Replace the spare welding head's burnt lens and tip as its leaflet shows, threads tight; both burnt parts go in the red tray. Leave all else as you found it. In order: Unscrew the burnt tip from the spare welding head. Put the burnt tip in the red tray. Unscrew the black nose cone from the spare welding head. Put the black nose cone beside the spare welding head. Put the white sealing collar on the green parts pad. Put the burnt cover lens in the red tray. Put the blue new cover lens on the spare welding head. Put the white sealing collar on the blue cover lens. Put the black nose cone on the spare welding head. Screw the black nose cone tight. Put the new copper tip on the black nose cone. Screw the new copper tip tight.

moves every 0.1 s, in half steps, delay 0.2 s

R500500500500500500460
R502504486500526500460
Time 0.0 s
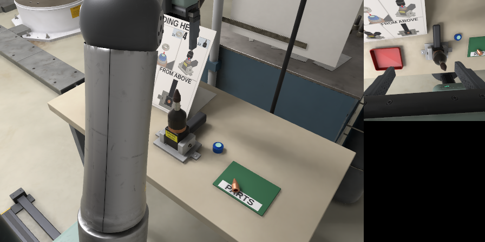C543 R495593426500600500577500436110e482540336

R503510466500566500460
R505514452500592500470
R505520448500602500500
R505526450500604500500
R505530454500604500500
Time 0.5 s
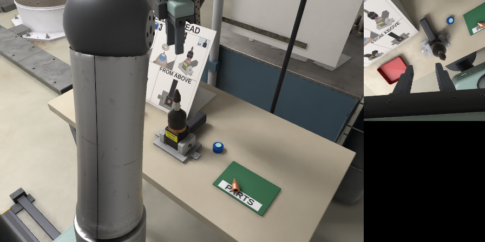C543 R496596416500600500524500403040e479537327

R505536460500606500500
R503542464500606500500
R501548474500604500500
R502552484500604500500
R502558490500578500500
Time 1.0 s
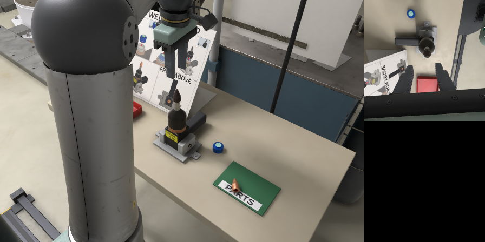C543 R497607406500600500430500428040e477534319

R500568496500536500500
R500562500
R500546502
R500526500
hold
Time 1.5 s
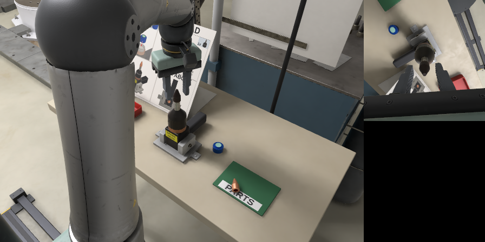C543 R497623405500600500409500457040e477535321

hold
hold
R500500500
R500500500500500500460
hold
R500500498
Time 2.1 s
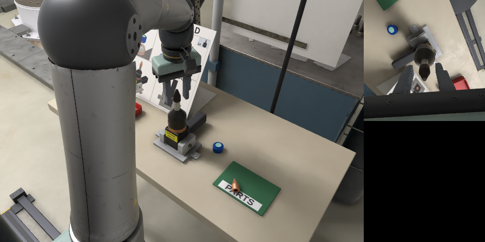C543 R497624405500600500410500457021e477535322

hold
hold
hold
R500500498500490500500
R500500498500446500500
R500500498498402500500
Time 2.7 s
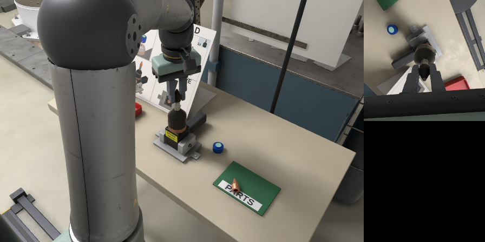C543 R497624404500600500414500450019e477535321

R500500500498386500500
R500500500500384500500
R498500500500382500500
R498500498500382500500
R498500498500384500500
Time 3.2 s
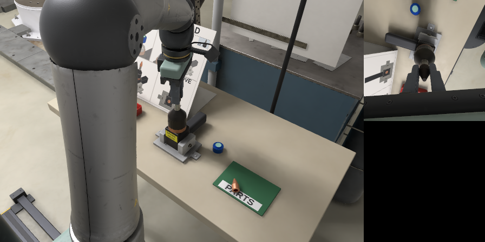C543 R497624405500600500494500400019e478535321

R498500498498384500500
R498500498498384500500
R498500498500384500500
R500500496500384500500
R500500496498384500500
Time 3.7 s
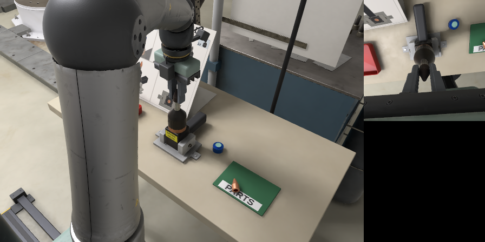C543 R497624405500600501587500451019e479535321

R500500496498384500500
R500500496500384500500
R500500496500384500500
R500500496498384498500
R502500498498384498500
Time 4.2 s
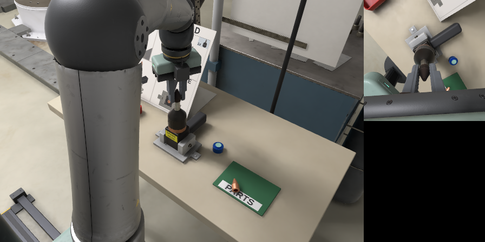C543 R497624405500600500575500566019e479535321

R502500498500384500500
R502500498500384500500
R502500498500384500500
R502500498500384500500
R502500498500396500500
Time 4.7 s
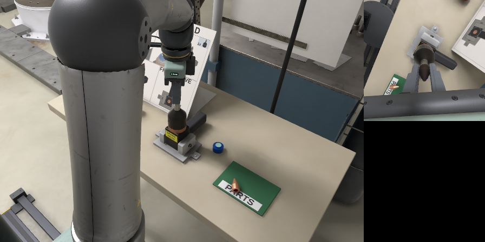C543 R497624405500600500484500599019e480535321

R502500500500438500500
hold
hold
R502500500500500500510
hold
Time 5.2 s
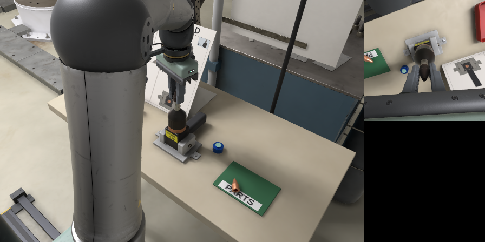C543 R497624404500600500439500579019e481535321

hold
R500500500500532500500
R500500500500580500500
R498500500500608500500
R498500500500614500500
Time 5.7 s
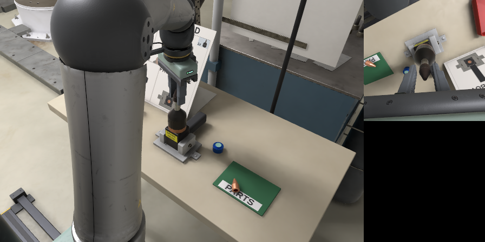C543 R497624404500600500465500594029e480535321

R500500500500616500500
R500500500500616500500
R500500500500616500500
R500500500500616500500
R500500500498616500500
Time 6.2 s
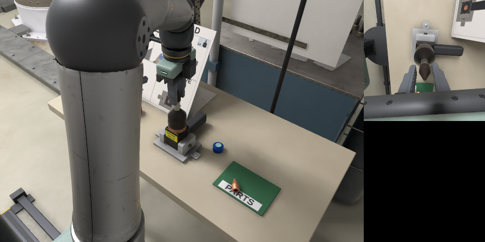C543 R497624404500600500568500573029e479535321

R500500500498616500500
R500500500500616500500
R498500500500616500500
R498500500500616500500
R500500500500616500500
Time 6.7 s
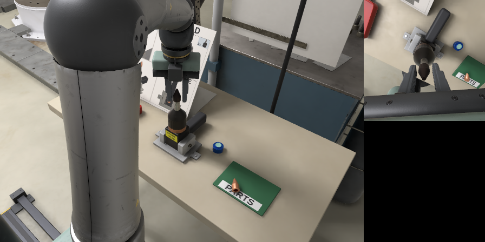C543 R497624404500600500592500460029e479535321

R500500500500616500500
R502500500500616500500
R500500500500616500500
R500500500500616500500
R500500500500616500500
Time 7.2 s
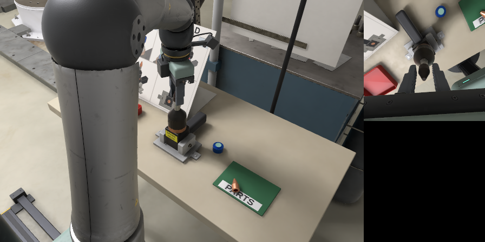C543 R497624404500600500515500401029e478535321

R500500500500616500500
R500500500500616500500
R500500500500616500500
R500500500500584498500
R500500500500536498500
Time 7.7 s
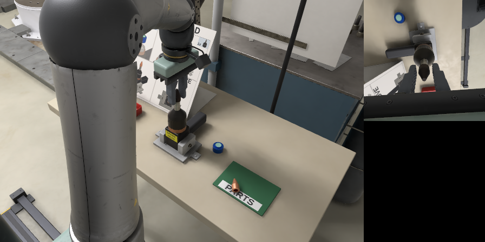C543 R497624404500600500413500450029e478535322

R500500500500508500500
hold
R500500500500500500472
hold
hold
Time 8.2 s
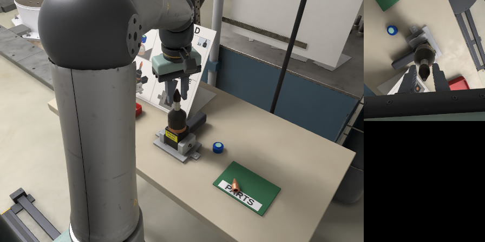C543 R497624404500600500409500458019e477535322

hold
hold
R498500500500468500500
R498500500500420500500
R498500500500392500500
R498500500500384500500
